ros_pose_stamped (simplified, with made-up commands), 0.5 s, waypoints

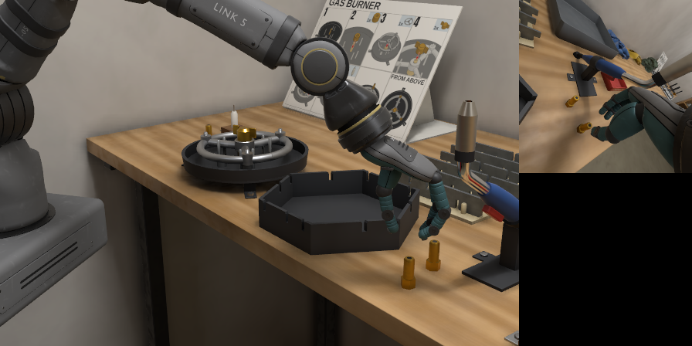R 93 -568 929, 0 0 -100, 0 -100 0, 24, tips 12 21 105, 18 57 105, 4 58 105. Base. Camera -659 -649 1255, 89 32 -33, 33 -94 -2
pose: {position: {x: 0.0933, y: -0.5677, z: 0.9294}, orientation: {x: -1.000, y: 0.002, z: 0.002, w: 0.001}}
gripper: {position: 0.0237}
thumb: {thumb_x: 0.0123, thumb_y: 0.0210, thumb_z: 0.1046}
index: {index_x: 0.0178, index_y: 0.0570, index_z: 0.1049}
middle: {middle_x: 0.0036, middle_y: 0.0576, middle_z: 0.1051}
base: {forward: 0.0000, left: 0.0000, turn_left: 0.000}

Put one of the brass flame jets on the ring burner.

pose: {position: {x: 0.0910, y: -0.5706, z: 0.8798}, orientation: {x: -1.000, y: -0.002, z: -0.002, w: 0.000}}
gripper: {position: 0.0240}
thumb: {thumb_x: 0.0125, thumb_y: 0.0207, thumb_z: 0.1046}
index: {index_x: 0.0178, index_y: 0.0571, index_z: 0.1049}
middle: {middle_x: 0.0034, middle_y: 0.0579, middle_z: 0.1047}
base: {forward: -0.0001, left: 0.0001, turn_left: 0.000}
